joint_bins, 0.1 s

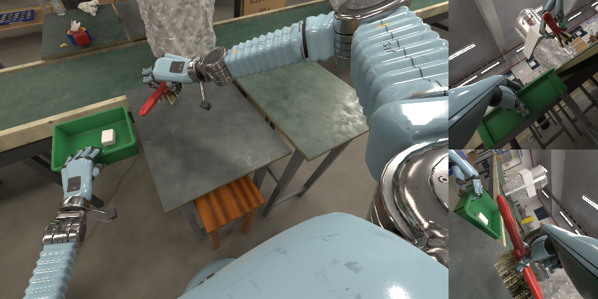R joints 80 63 -92 92 -11 -10 75, 687 -107 906, 51 -10 -86, 56 80 23, 32, tips 17 66 127, 26 114 128, 6 114 128, -10 65 57, -22 62 50. L joints 10 26 -15 86 6 1 22, 610 179 750, 55 -19 -81, -80 18 -58, 0, tips 17 -79 124, 25 -97 128, 6 -95 126, -11 -93 122, -28 -97 106. Torso joints 352. Camera 123 -33 1299, 51 -27 -82, -46 -89 0

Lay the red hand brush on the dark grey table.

128 129 126 126 133 121 128 39 128 128 128 128 128 128 128 128 128 128 128 128 128 128 128 117 131 131 150 129 116 128 0 128 128 128 128 128 128 128 128 128 128 128 128 128 128 128 128
